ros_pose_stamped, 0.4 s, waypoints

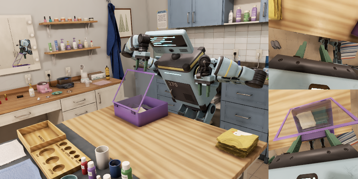R 449 -43 347, 21 0 -98, 0 -100 0, 80. L 288 366 202, 1 1 -100, 0 -100 -1, 45. Base. Camera 1379 1113 619, -57 -77 -27, -79 61 -7
right_pose: {position: {x: 0.4486, y: -0.0430, z: 0.3473}, orientation: {x: -0.995, y: 0.000, z: -0.104, w: 0.000}}
right_gripper: {position: 0.0799}
left_pose: {position: {x: 0.2883, y: 0.3660, z: 0.2017}, orientation: {x: -1.000, y: 0.002, z: -0.004, w: 0.005}}
left_gripper: {position: 0.0447}
base: {forward: 0.0000, left: 0.0000, turn_left: 0.000}

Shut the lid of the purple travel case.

right_pose: {position: {x: 0.4226, y: -0.0440, z: 0.3283}, orientation: {x: -0.997, y: -0.001, z: -0.072, w: -0.004}}
right_gripper: {position: 0.0698}
left_pose: {position: {x: 0.2881, y: 0.3655, z: 0.2019}, orientation: {x: -1.000, y: 0.002, z: -0.004, w: 0.005}}
